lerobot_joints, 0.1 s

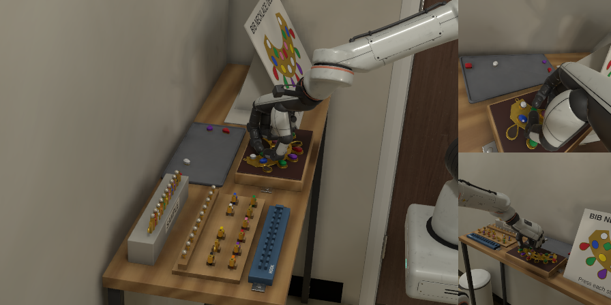R joints -17 -13 126 -56 58 76, 532 46 884, 13 11 -99, 66 -75 0, 0, tips 24 50 154, 26 80 157, 10 63 94, -14 59 84, -31 58 76. Torso joints 319. Base. Camera 338 1573 1685, 16 -87 -46, -98 -19 4
{"j1.pos": -17.2, "j2.pos": -13.1, "j3.pos": 126.2, "j4.pos": -56.1, "j5.pos": 57.9, "j6.pos": 76.0, "grip.pos": 0, "thumb_x.pos": 24.5, "thumb_y.pos": 50.2, "thumb_z.pos": 154.4, "index_x.pos": 25.8, "index_y.pos": 80.1, "index_z.pos": 157.1, "middle_x.pos": 9.6, "middle_y.pos": 62.8, "middle_z.pos": 94.4, "ring_x.pos": -14.3, "ring_y.pos": 59.4, "ring_z.pos": 84.1, "little_x.pos": -30.8, "little_y.pos": 58.1, "little_z.pos": 76.1, "t1.pos": 318.7, "forward.pos": 0.0, "left.pos": 0.0, "turn_left.pos": 0.0}

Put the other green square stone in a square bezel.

{"j1.pos": -17.2, "j2.pos": -13.1, "j3.pos": 126.2, "j4.pos": -56.2, "j5.pos": 57.9, "j6.pos": 76.1, "grip.pos": 2, "thumb_x.pos": 24.5, "thumb_y.pos": 47.7, "thumb_z.pos": 154.4, "index_x.pos": 25.8, "index_y.pos": 82.6, "index_z.pos": 156.5, "middle_x.pos": 9.5, "middle_y.pos": 62.4, "middle_z.pos": 94.7, "ring_x.pos": -14.2, "ring_y.pos": 59.0, "ring_z.pos": 84.2, "little_x.pos": -30.0, "little_y.pos": 57.5, "little_z.pos": 76.4, "t1.pos": 318.7, "forward.pos": 0.0, "left.pos": 0.0, "turn_left.pos": 0.0}
